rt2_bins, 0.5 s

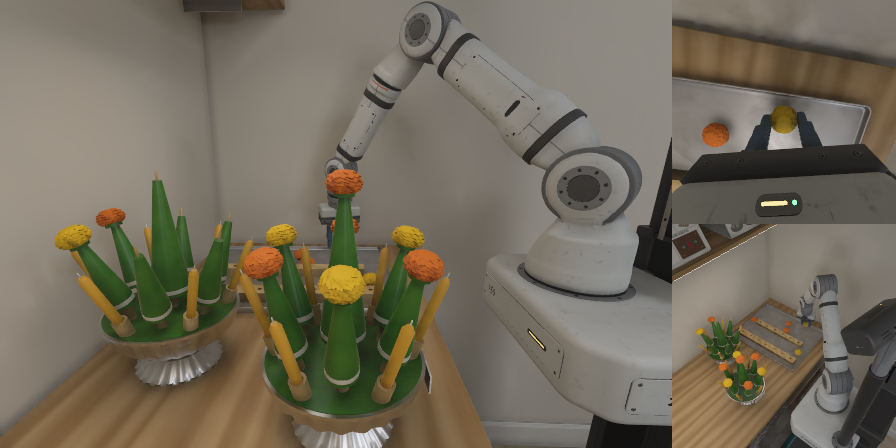R 470 -408 838, 4 -17 -98, -97 -26 0, 37. Base. Camera 441 547 1156, 3 -96 -26, -100 -4 0

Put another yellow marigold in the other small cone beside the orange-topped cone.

0 167 180 184 139 119 181 173 128 128 128
